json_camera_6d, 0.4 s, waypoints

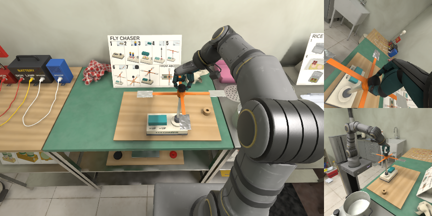R 74 -79 604, 0 64 77, -97 -19 16, 13, tips 12 20 104, 14 56 106, 6 36 56. Base. Head 1 50. Camera 698, 0 -64 -77
{"arm": {"position": [0.074, -0.079, 0.604], "rotation": [-0.254, 0.744, -0.618, -0.967, -0.193, 0.165], "gripper": 0.013, "thumb": [0.012, 0.020, 0.104], "index": [0.014, 0.056, 0.106], "middle": [0.006, 0.036, 0.056]}, "base": [0.000, 0.000, 0.000], "head": [0.010, 0.880]}

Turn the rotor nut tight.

{"arm": {"position": [0.075, -0.081, 0.602], "rotation": [-0.941, 0.260, -0.216, -0.338, -0.726, 0.599], "gripper": 0.000, "thumb": [0.015, 0.032, 0.102], "index": [0.015, 0.045, 0.103], "middle": [0.006, 0.037, 0.053]}, "base": [0.000, 0.000, 0.000], "head": [0.009, 0.880]}
